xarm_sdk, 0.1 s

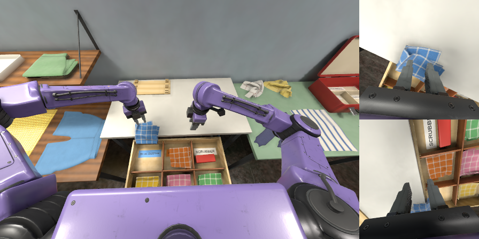R 405 -76 241, 0 13 -99, -100 -1 0, 35. L 465 200 190, -4 -1 -100, 34 -94 0, 28. Base. Camera 119 -2 749, 53 -2 -85, -3 -100 0
right.set_servo_cartesian([405.4, -75.9, 240.7, -179.9, 7.5, -89.4])
right.set_gripper_position(316)
left.set_servo_cartesian([464.8, 199.8, 190.1, -179.8, 2.2, 19.8])
left.set_gripper_position(254)
base.move(0.0, 0.0, 0.0)

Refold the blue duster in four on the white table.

right.set_servo_cartesian([406.5, -75.9, 240.5, -180.0, 7.4, -89.5])
left.set_servo_cartesian([481.5, 188.2, 184.1, -180.1, 1.0, 7.3])
